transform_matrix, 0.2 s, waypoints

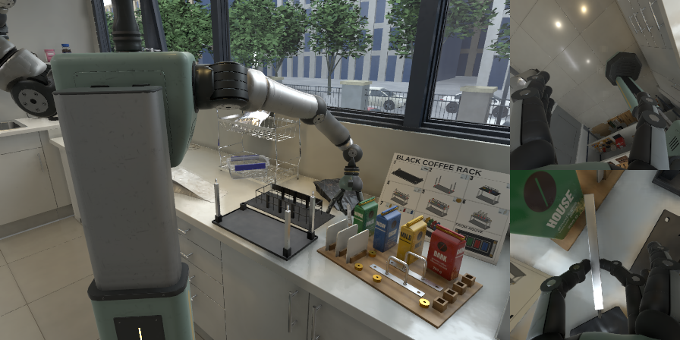R 327 -693 58, -33 9 -94, 30 96 -1, 8, tips 0 -13 144, 23 82 143, 0 12 146, -23 81 144. L 307 467 551, 0 0 -100, 0 -100 0, 126, tips 0 76 145, 23 -74 147, 0 -74 147, -23 -74 147. Base. Camera -801 -259 661, 94 -5 -34, -6 -100 -2
right matrix: -0.895 0.296 -0.334 0.327 0.281 0.955 0.092 -0.693 0.346 -0.011 -0.938 0.058; gripper: 0.008; thumb: 0.000 -0.013 0.144; index: 0.023 0.082 0.143; middle: 0.000 0.012 0.146; ring: -0.023 0.081 0.144
left matrix: 1.000 0.001 -0.001 0.307 0.001 -1.000 0.000 0.467 -0.001 0.000 -1.000 0.551; gripper: 0.126; thumb: 0.000 0.076 0.145; index: 0.023 -0.074 0.147; middle: 0.000 -0.074 0.147; ring: -0.023 -0.074 0.147
base: 0.000 0.000 0.000

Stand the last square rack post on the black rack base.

right matrix: -0.895 0.296 -0.334 0.327 0.281 0.955 0.093 -0.692 0.346 -0.011 -0.938 0.058; gripper: 0.000; thumb: 0.000 0.005 0.135; index: 0.023 0.078 0.145; middle: 0.000 -0.016 0.130; ring: -0.023 0.078 0.145
left matrix: 1.000 0.001 -0.002 0.307 0.001 -1.000 -0.001 0.467 -0.002 0.001 -1.000 0.551
